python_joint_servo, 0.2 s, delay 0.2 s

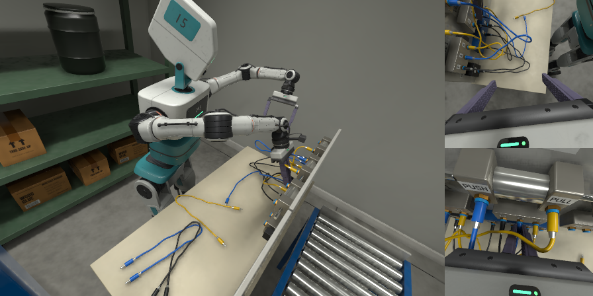R joints 114 6 -115 74 90 -73 84, 617 -46 167, 45 -14 -88, -29 -96 1, 12. L joints 118 57 -104 82 126 -92 -64, 485 281 251, -1 -41 -91, -100 2 0, 128. Torso joints 371. Base. Camera 502 -760 764, -22 78 -59, 92 36 14
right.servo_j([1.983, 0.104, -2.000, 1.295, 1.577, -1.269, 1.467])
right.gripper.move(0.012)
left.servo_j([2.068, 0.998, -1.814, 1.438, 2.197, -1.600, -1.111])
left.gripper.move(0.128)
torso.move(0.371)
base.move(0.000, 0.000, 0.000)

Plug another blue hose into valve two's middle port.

right.servo_j([1.987, 0.115, -1.998, 1.317, 1.572, -1.271, 1.478])
right.gripper.move(0.028)
left.servo_j([2.068, 0.997, -1.814, 1.438, 2.196, -1.600, -1.110])
